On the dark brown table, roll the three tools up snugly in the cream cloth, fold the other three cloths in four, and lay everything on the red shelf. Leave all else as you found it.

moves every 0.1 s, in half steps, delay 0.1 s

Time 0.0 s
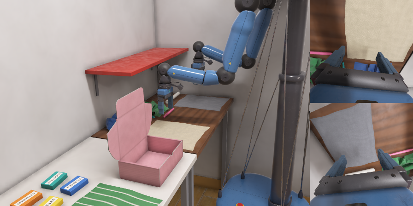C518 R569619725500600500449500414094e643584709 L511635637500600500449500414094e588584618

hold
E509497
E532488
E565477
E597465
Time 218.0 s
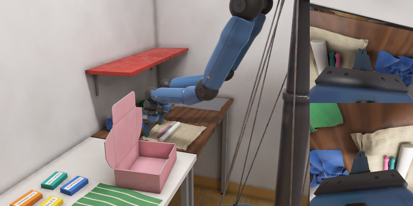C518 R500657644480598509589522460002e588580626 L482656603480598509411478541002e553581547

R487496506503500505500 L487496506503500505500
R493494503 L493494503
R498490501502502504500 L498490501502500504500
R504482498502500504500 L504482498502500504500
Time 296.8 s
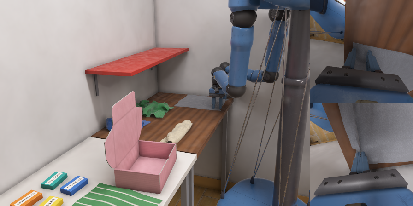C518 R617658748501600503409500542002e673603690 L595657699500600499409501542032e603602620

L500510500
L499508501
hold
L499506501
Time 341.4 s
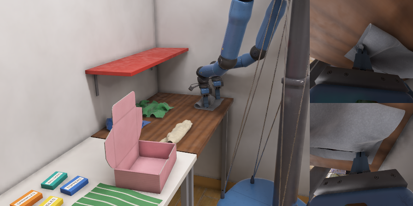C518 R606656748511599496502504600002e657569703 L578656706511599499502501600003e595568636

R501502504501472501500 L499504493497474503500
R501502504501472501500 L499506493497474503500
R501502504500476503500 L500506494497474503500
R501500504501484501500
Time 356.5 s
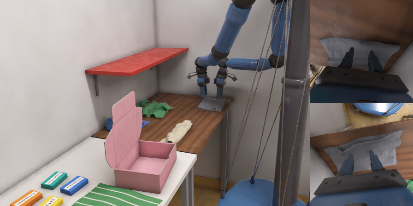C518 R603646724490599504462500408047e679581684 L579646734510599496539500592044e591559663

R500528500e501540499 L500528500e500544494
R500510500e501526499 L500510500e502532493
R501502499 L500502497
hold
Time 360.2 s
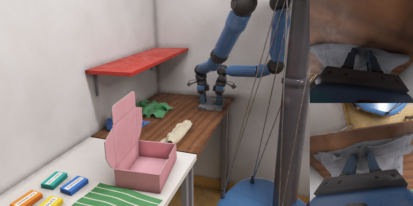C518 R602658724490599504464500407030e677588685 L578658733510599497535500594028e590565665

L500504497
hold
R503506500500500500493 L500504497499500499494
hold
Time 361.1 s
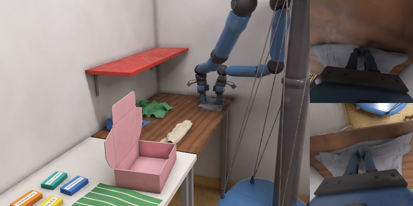C518 R602658724490599504464500407023e678588685 L578658733510599497535499594023e590565665

hold
hold
L500504497499500499500
R503506500500500500494 L500504497499500499494
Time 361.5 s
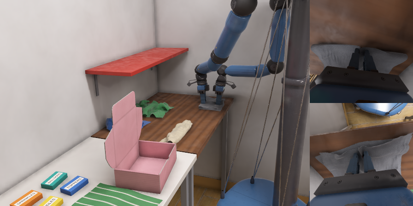C518 R602658724490599504464500407018e677588685 L578658733509600497535500594017e590565665

hold
hold
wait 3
R501506499500500500494 L500504497500500500494
R501506499500500500494 L500504497500500500494
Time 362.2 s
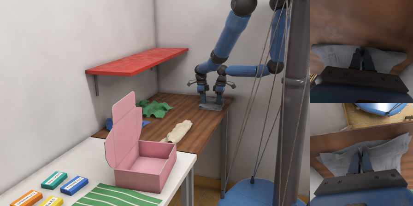C518 R602658724490599504464500407013e677588685 L578658733510599497535500594013e590565665

R503506500500500500494 L500504497499500499494
hold
hold
L500504500
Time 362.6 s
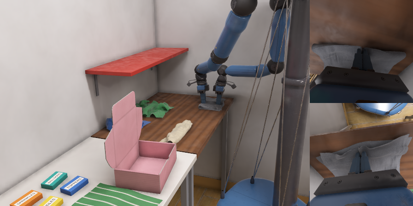C518 R602658724490599504464500407004e678588685 L578658733510599497536500593005e590565665

hold
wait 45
L499500501
hold
hold
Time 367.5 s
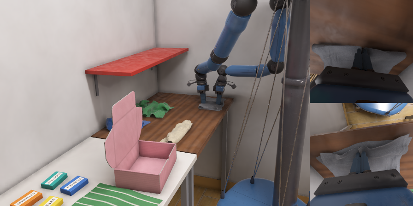C518 R602658724490599504464500407004e678588685 L578658733510599496535500593005e590565665

hold
R501506499500500500515
R501506499500500500524 L500502500500500500504
R501504499
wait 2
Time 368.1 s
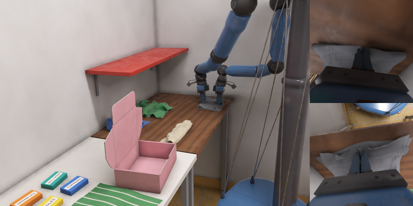C518 R602658724490599504464500407022e678588685 L578658733510599496535500594008e590565665

hold
hold
R501504501499500499508 L500500500500500500495
hold
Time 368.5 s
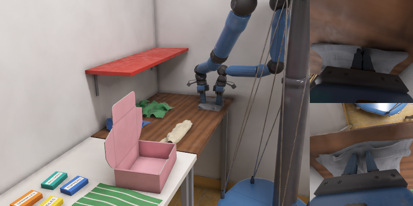C518 R602658724490599504464500407036e678588685 L578658733510599496535500594008e590565665

hold
R501502499
hold
hold
hold
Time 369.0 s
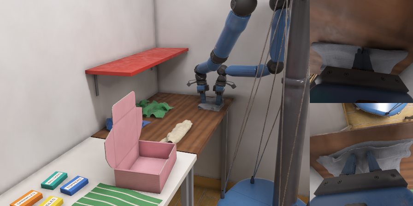C518 R602658724490599504464500407036e678588685 L578658733510599496535500594004e590565665

hold
R501500499
R501496499500500500507
R503490500
R504484499500500503510
R506488497504496513500
R509496495508492523504
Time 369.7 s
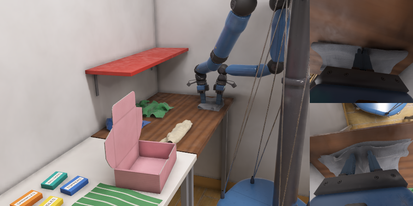C518 R602656724489599504464500407045e679588685 L578658733510599496535500594004e590565665

R513498491509492524500
R516496491509494522500
R512498495506496516500
R507500496502496509500
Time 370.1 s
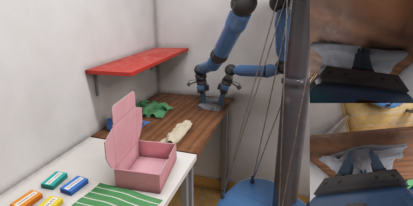C518 R605655722471595509470500405049e691587677 L578658733510599496535500594004e590565665

hold
hold
hold
hold
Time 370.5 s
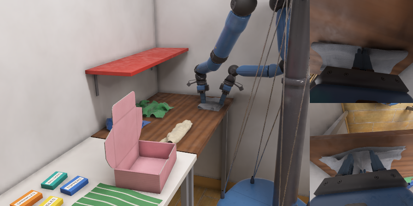C518 R606655722469595509471500404049e692587677 L578658733510599496535500594004e590565665

R499504501
R496508501500498500500
R496512501
R497514500500498500500
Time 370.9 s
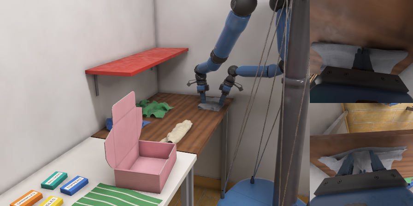C518 R605656722469595509472500404049e691587677 L578658733510599496535500594004e590565665

R500510500
R501510499
hold
hold
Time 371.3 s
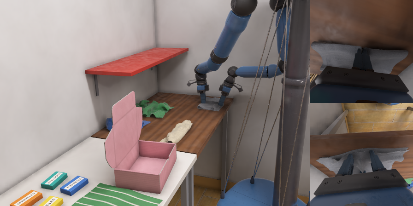C518 R605657722469594510473501404049e691587677 L578658733510599496535500593004e590565665

hold
R501510499497500500495
hold
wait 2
R501510499497500500494
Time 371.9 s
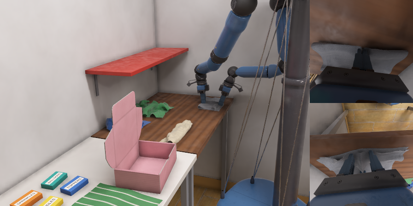C518 R605657722469594510473501404045e691587677 L578658733510599496535500593004e590565665

hold
R502510496497500500495
hold
R502510496497500500493
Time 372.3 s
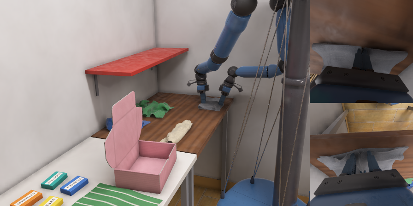C518 R605657722468594510472501404035e691587677 L578658733510599496535500593004e590565665

hold
R502510496497500500494
hold
R503510497497500500494
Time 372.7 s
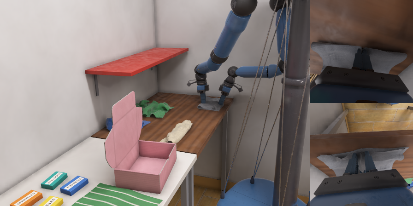C518 R605657722468594510472501404023e691587677 L578658733510599496535500593004e590565665

hold
R502510496499500499494
hold
hold
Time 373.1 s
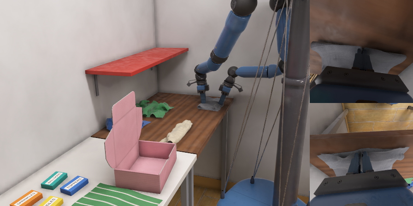C518 R605657722468594510472501404012e691587677 L578658733510599496535500593004e590565665

hold
R503510497497500500494
R503510497497500500494
hold
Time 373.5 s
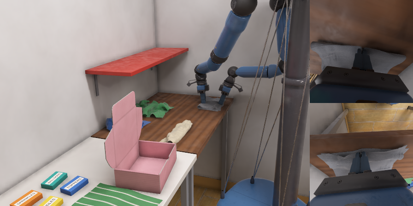C518 R605657722468594510473501404005e691587677 L578658733510599496535500594004e590565665

R503510497
hold
R503510497499500499490
hold
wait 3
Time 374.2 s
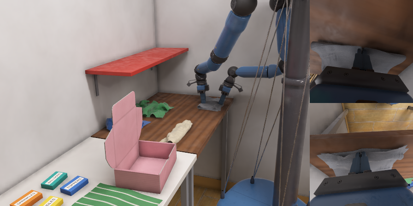C518 R605657722468594510472501404003e691587677 L578658733510599496535500593004e590565665

hold
hold
R501508499499500499516
R501506499499500499527
R500506500
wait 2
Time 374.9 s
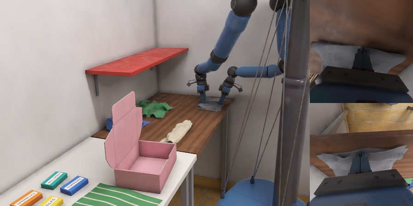C518 R605657722468594509472500404021e691587677 L578658733510599496535500594004e590565665

hold
hold
R503506500497500500513
hold
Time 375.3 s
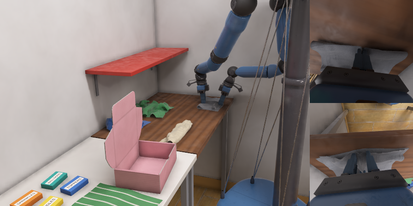C518 R605657722468594509473500404042e691587677 L578658733510599496535500594004e590565665

R503504500500500500500
hold
hold
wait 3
R501500499499500499503
